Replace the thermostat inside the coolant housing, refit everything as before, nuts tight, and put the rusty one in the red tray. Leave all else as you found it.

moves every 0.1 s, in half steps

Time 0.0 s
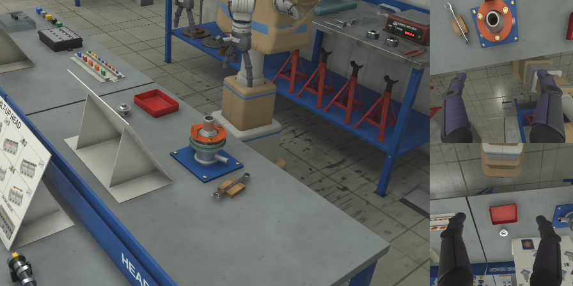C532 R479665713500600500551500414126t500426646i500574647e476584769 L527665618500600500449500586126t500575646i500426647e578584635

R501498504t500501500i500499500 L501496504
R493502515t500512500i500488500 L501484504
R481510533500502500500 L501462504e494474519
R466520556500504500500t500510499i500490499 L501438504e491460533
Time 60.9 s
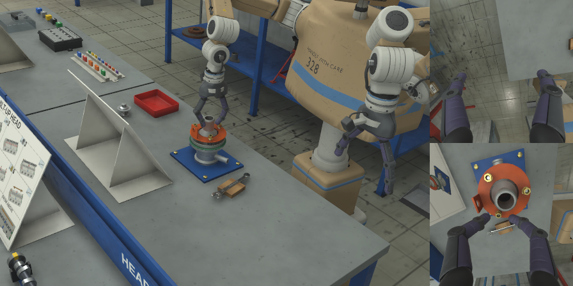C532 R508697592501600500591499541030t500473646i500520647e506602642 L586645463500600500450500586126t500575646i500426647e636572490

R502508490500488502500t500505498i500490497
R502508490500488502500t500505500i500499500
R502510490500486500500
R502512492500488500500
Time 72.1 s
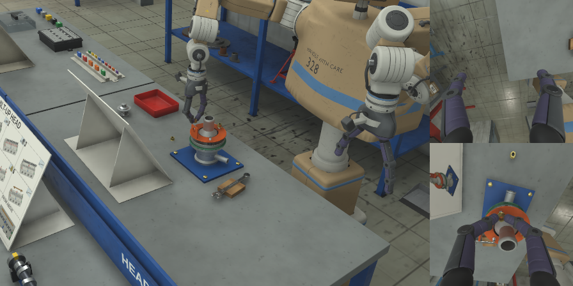C532 R494701606500600500565500576008t500488646i500512646e502609655 L586645463500600500450500586126t500575646i500426647e636572490

R454520527e497510505
R438546534e493530505
R428560541
R425568546
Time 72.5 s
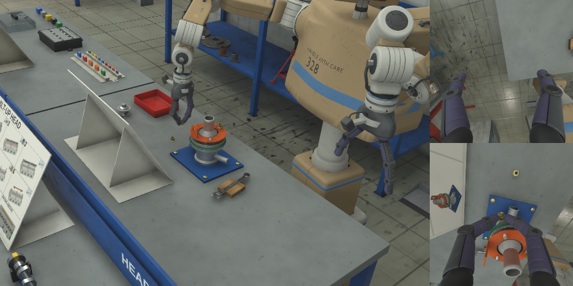C532 R482709612501600500565499576008t500488646i500512646e501614656 L586645463500600500450500586126t500575646i500426647e636572490

R423568546
R428568543e493562484
R435568540e499572477
R453570529e504574472
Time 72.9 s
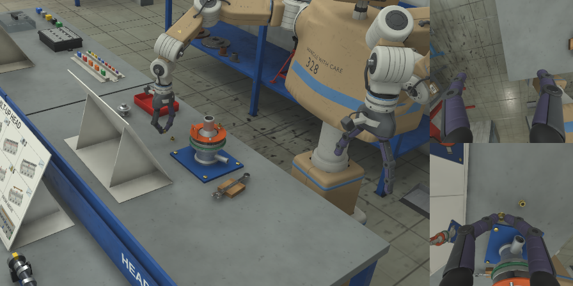C532 R466724621502600500565499576008t500488646i500512646e500626654 L586645463500600500450500586126t500575646i500426647e636572490

R476564516
R495552505
R502536502
R502518500
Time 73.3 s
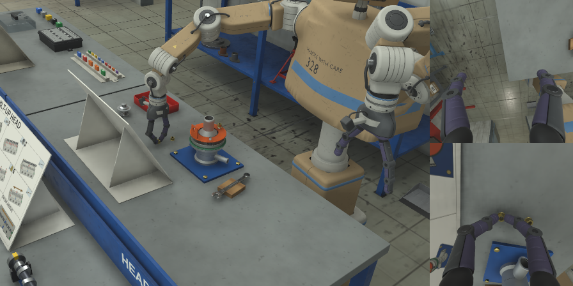C532 R462735623501600500565499576008t500488646i500512646e502636649 L586645463500600500450500586126t500575646i500426647e636572490

hold
hold
hold
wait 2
R506496501
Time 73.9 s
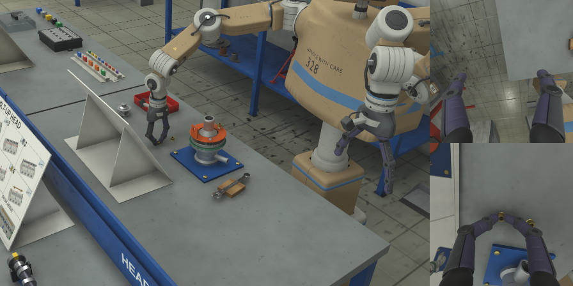C532 R462736623500600500565500576008t500488646i500512646e502637649 L586645463500600500450500586126t500575646i500426647e636572490

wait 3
Rt500505498i500493497
Rt500501500i500499500
R504498503t500498500i500502500
R504496503t500496500i500504500
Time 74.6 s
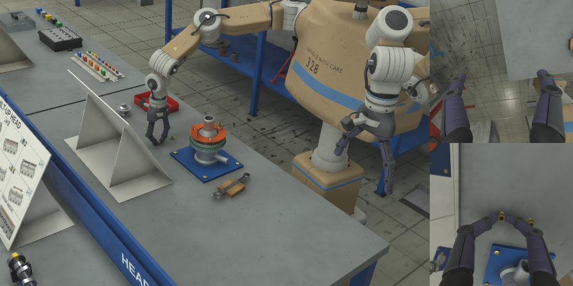C532 R463736623500600500565500576012t500486646i500514647e502636649 L586645463500600500450500586126t500575646i500426647e636572490

R504476503t500494500i500505500
R502452500t500495500i500505500
R504426501i500503500
R510410502500504500500
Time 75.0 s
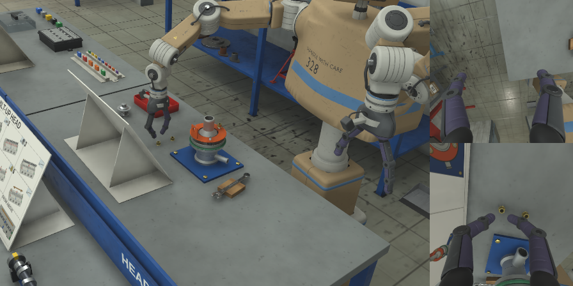C532 R463725622500600500565500576022t500480646i500519647e501630653 L586645463500600500450500586126t500575646i500426647e636572490

R525414497500518500500
R543430490500532498500
R564448485500548498500
R582460480500562498500e501482525
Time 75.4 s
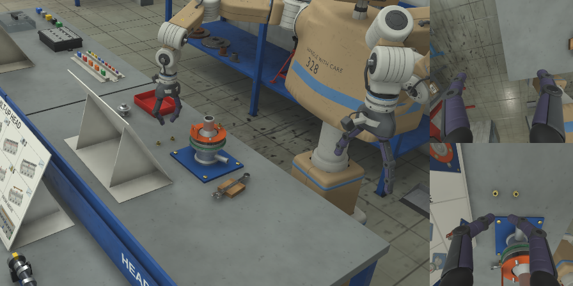C532 R473712620499600500583501556022t500480646i500519647e500621661 L586645463500600500450500586126t500575646i500426647e636572490

R595466476500572498500e503472515
R601466474500576498500e504468501
R603466474500578498500e504468491
R601464474500578498500e504468482
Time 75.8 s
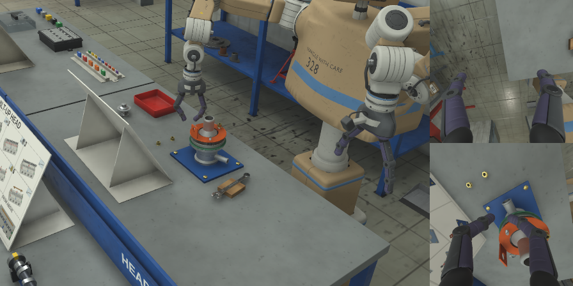C532 R493705614499600500600501504022t500480646i500519647e501615663 L586645463500600500450500586126t500575646i500426647e636572490

R601464474499578496500e508460473
R597466475499574496500e508464469
R584472480501564496500e510466463
R568482485500552498500e507476465
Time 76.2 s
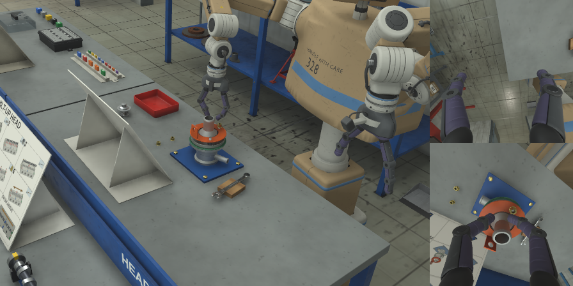C532 R511699609499600500590501456022t500480646i500519647e503607658 L586645463500600500450500586126t500575646i500426647e635572490

R547504489500536498500
R527524495500520498500
R510532500
R504530503
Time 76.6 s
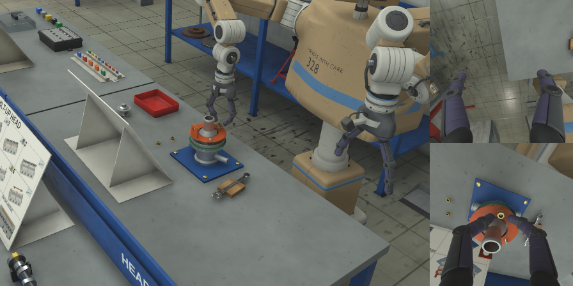C532 R516704608499600500583501445022t500480646i500519647e503609653 L586645463500600500450500586126t500575646i500426647e635572490

R502518502
hold
hold
R504498503
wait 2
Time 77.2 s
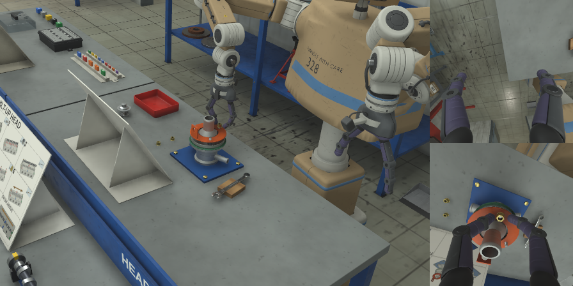C532 R516706608500600500584500445022t500480646i500519647e502610653 L586645463500600500450500586126t500575646i500426647e636572490

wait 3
R500498502
hold
hold
R501498504
hold
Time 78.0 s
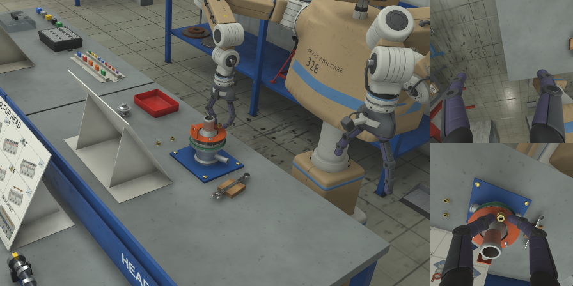C532 R516706608500600500584500445022t500480646i500519647e502611653 L586645463500600500450500586126t500575646i500426647e636572490

R502498502500494500500t500505500i500495500
R502498502500462500500
R502498502500432500500t500505500i500495500
R502498502500448500500t500505500i500495500
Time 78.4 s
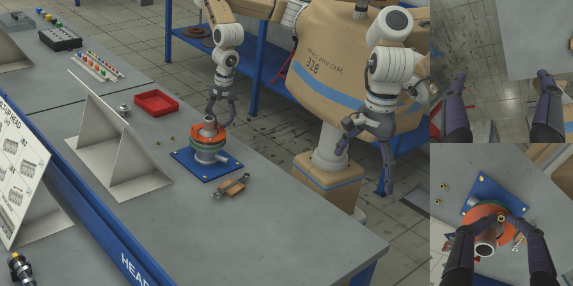C532 R516706608500600500596500473012t500485646i500514647e502610653 L586645463500600500450500586126t500575646i500426647e636572490

R502498502500478500500t500505500i500495500
Rt500500499i500497500
Rt500504498i500494497
R502498502498492500500t500508496i500489494
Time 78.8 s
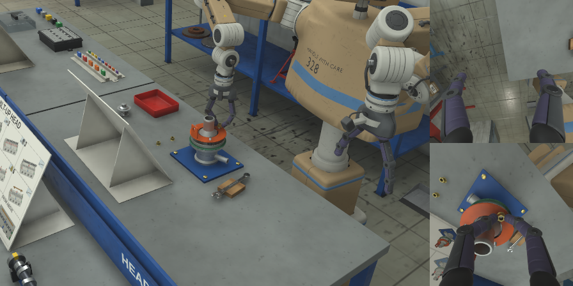C532 R516706608500600500597500477009t500486646i500512647e502610653 L586645463500600500450500586126t500575646i500426647e636572490

R502498502498482500500t500511495i500485493e502494498
R502498502500468500500t500511496i500487494
R502496502500464500500
R502488502500474500500
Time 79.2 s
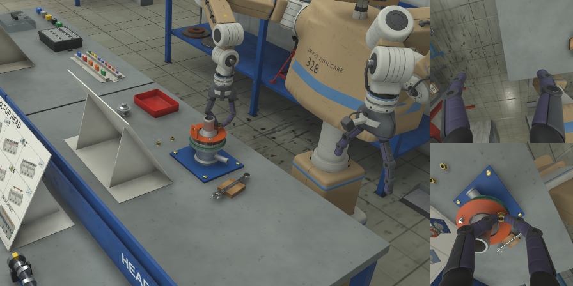C532 R516705608500600500600500499008t500487646i500512646e502609653 L586645463500600500450500586126t500575646i500426647e636572490

R502478502
R495466505
R483462511
R465482523
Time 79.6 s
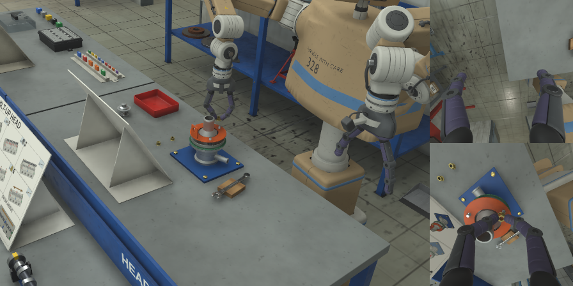C532 R513699609500600499600500501008t500488646i500512646e503605656 L586645463500600500450500586126t500575646i500426647e636572490

R445508532
R426530542
R419540547
R414544550
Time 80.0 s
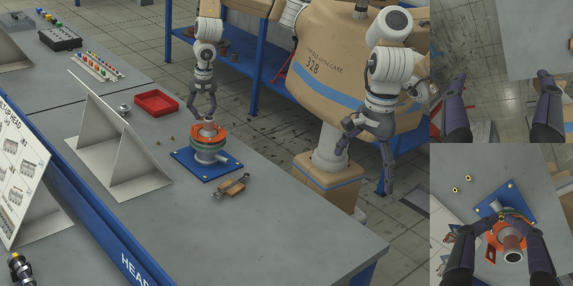C532 R498706618501600500600499501008t500488646i500512646e502610664 L586645463500600500450500586126t500575646i500426647e636572490

R412544551e497526526
R414544550e496530518
R415544548e495540513
R415544548e494542499
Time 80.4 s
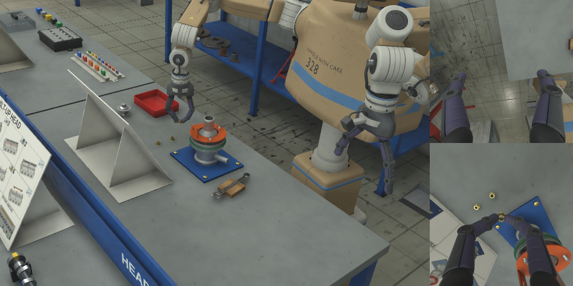C532 R479716628501600500600499501008t500488646i500512646e501617669 L586645463500600500450500586126t500575646i500426647e636572490

R415544548e493546493
R417546546e494550480
R426552542e494562470
R450552527
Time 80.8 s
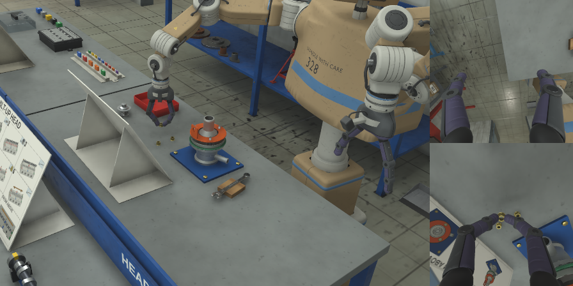C532 R462727637501600500600499501008t500488646i500512646e500627666 L586645463500600500450500586126t500575646i500426647e636572490

R477556514
R493546503
R500534500
R502516498
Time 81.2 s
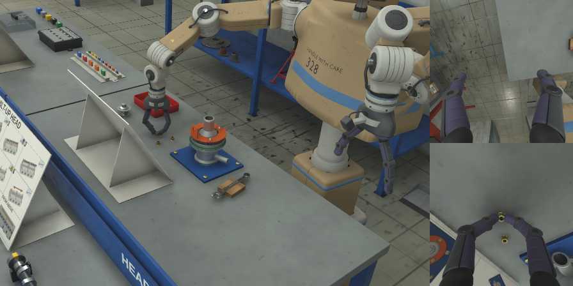C532 R460736638501600500600499501008t500488646i500512646e501635661 L586645463500600500450500586126t500575646i500426647e636572490

R504504501
hold
hold
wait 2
R504496499
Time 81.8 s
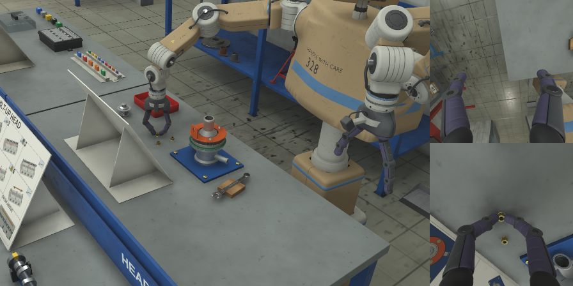C532 R460736638500600500600500501008t500488646i500512646e501636661 L586645463500600500450500586126t500575646i500426647e636572490

hold
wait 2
Rt500505498i500493497
R504498501t500501500i500499500
Rt500498500i500502500
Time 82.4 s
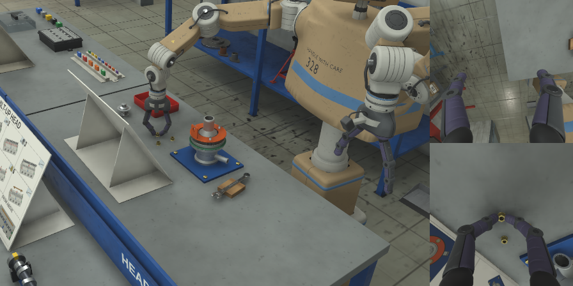C532 R460736638500600500600500501010t500487646i500513647e501636661 L586645463500600500450500586126t500575646i500426647e636572490

Rt500496500i500504500
R502488502t500492500i500507500
R502480502t500493500
R502476500t500496500
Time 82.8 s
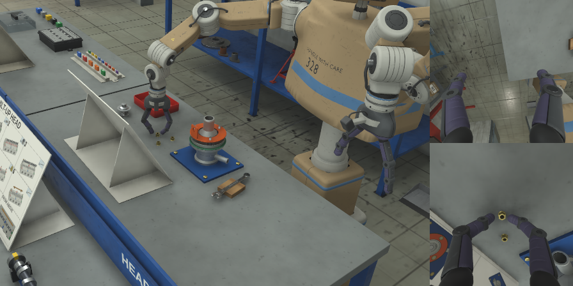C532 R460734638500600500600500501024t500479646i500520647e501634662 L586645463500600500450500586126t500575646i500426647e636572490

R504480501
hold
hold
hold
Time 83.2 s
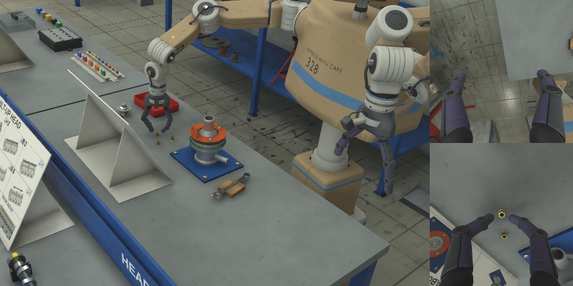C532 R460733638500600500600500501025t500479646i500521647e500633662 L586645463500600500450500586126t500575646i500426647e636572490

R506474499500498500500t500488500i500512500
R514452493500496500500t500487500i500513500
R535438477500488500500
R557436459500478500500
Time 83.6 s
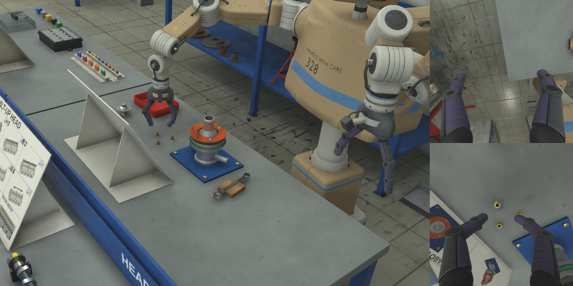C532 R465723634499600500600501507050t500466646i500533647e500627666 L586645463500600500450500586126t500575646i500426647e636572490

R572434447500472498500
R575436442500470498500
R578436438500468498500
R578438438500468498500
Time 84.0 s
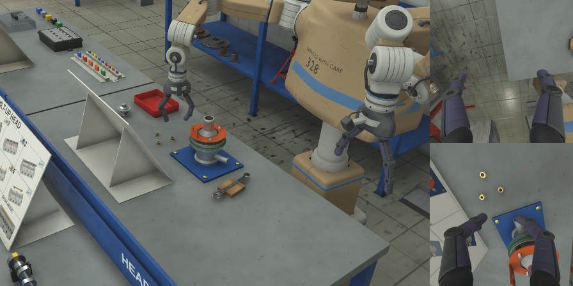C532 R480710622499600500596501529051t500466646i500534647e501619667 L586645463500600500450500586126t500575646i500426647e635572490

R577438440500468498500
R580436439500468498500e507448455
R580436439500468498500e511442447
R577438440500470498500e515444446
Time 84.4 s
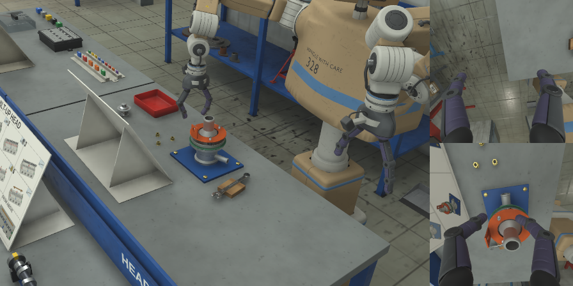C532 R496697609499600500587501550051t500466646i500534647e502609660 L586645463500600500450500586126t500575646i500426647e636572490

R570450449501474496500e514458450
R557466459501478496500e513470456
R538498473500484498500e505494464
R521530488e497518475
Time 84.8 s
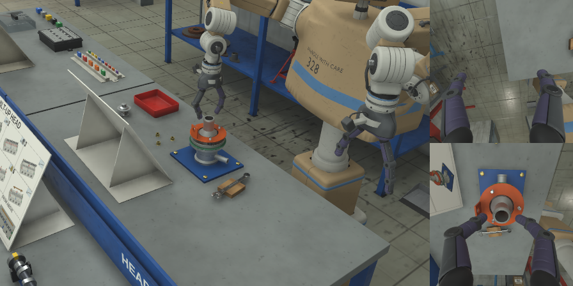C532 R506694601500600501579500562051t500466646i500534647e505602651 L587645463500600500450500586126t500575646i500426647e635572490

R509542498e493530484
R504538501498498500500e494526491
R502524502
hold
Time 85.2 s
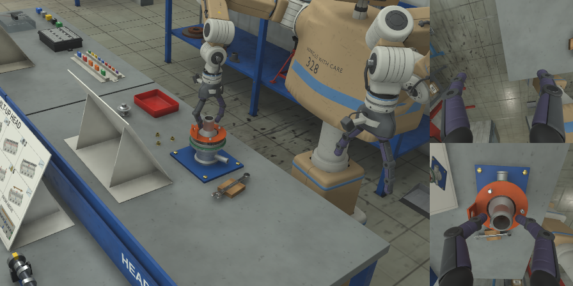C532 R506701600500600500578500562051t500466646i500534647e504607649 L586645463500600500450500586126t500575646i500426647e636572490

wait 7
R501498504
hold
hold
R501498504
hold
Rt500506500i500494500
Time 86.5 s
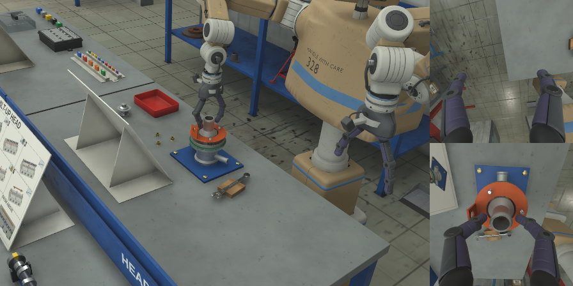C532 R506701601500600500578500562051t500466646i500534647e503607649 L586645463500600500450500586126t500575646i500426647e636572490

Rt500512500i500488500
R500498502t500512500i500488500
Rt500504499i500494499
Rt500509496i500485494
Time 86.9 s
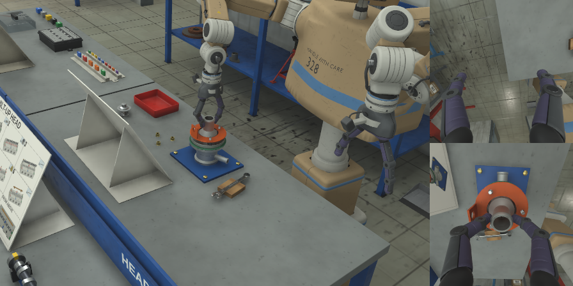C532 R506701600500600500578500562034t500475647i500525647e503607649 L586645463500600500450500586126t500575646i500426647e636572490

Rt500518492i500473488
R502494502t500522491i500468486
R502474502t500523491i500467485
R502452502t500521492i500470487
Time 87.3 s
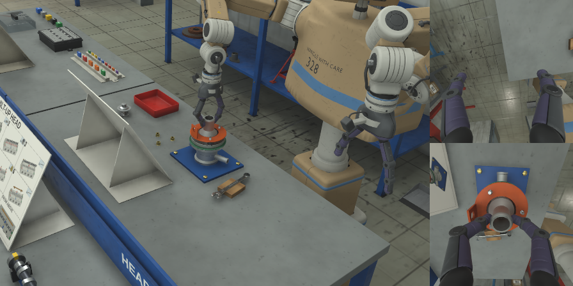C532 R506700601500600500578500562030t500476645i500523646e504606649 L586645463500600500450500586126t500575646i500426647e636572490

R502436502t500523491i500467485
R503430505
R500434510e516456511
R497446524e519454518
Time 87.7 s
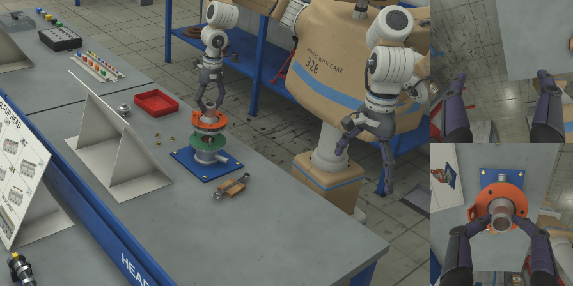C532 R506687601500600499578500562030t500476645i500523646e506598653 L586645463500600500450500586126t500575646i500426647e636572490

R493476545e509476537
R488500567e497502555
R482520588e493518572
R480530598e496526581
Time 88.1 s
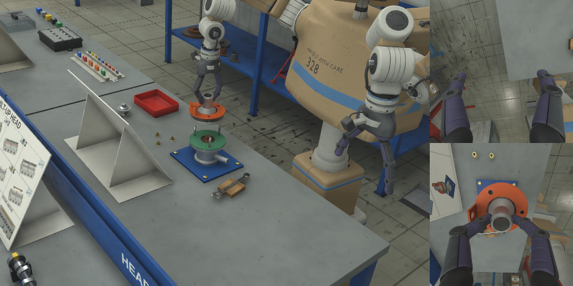C532 R503687614500600500578500562030t500476645i500523646e506597665 L586645463500600500450500586126t500575646i500426647e636572490

R481536604e501532586
R483534603e507536587
R484532601e512542582
R482532598502500500500e517542579
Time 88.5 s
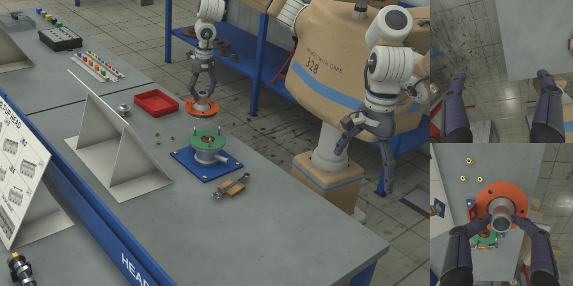C532 R499695635500600499578500562030t500476645i500523646e508605684 L586645463500600500450500586126t500575646i500426647e636572490

R482540596e521542576
R485546585e521540559
R490562559e509548535
R496576532e498554512
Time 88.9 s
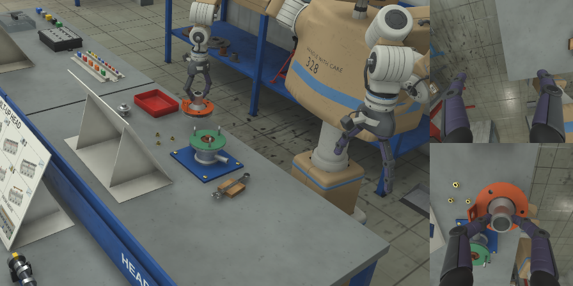C532 R495707653501600500578499562030t500476645i500523646e512614698 L586645463500600500450500586126t500575646i500426647e636572490

R500576512e491548496
R502560500e490542488
R503540496
R504524499
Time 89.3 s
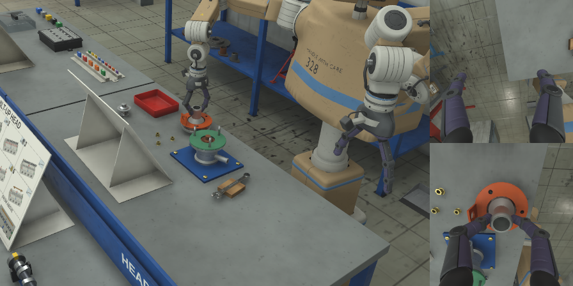C532 R495722655501600501578499562030t500476645i500523646e510624697 L586645463500600500450500586126t500575646i500426647e635572490

hold
R504498501
hold
hold
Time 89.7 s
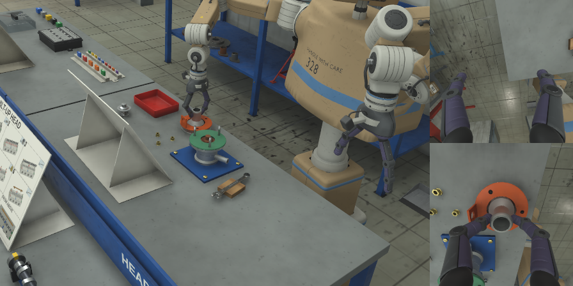C532 R495723655500600500578500562030t500476645i500523646e510624697 L586645463500600500450500586126t500575646i500426647e635572490

hold
R502492498
R503492495
hold
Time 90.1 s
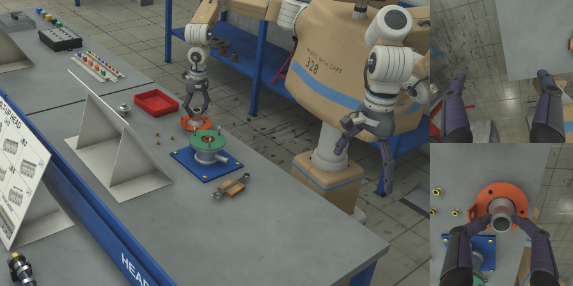C532 R495723654500600500578500562030t500476645i500523646e510624697 L586645463500600500450500586126t500575646i500426647e635572490

hold
R504492501
hold
R502496500t500518493i500473489
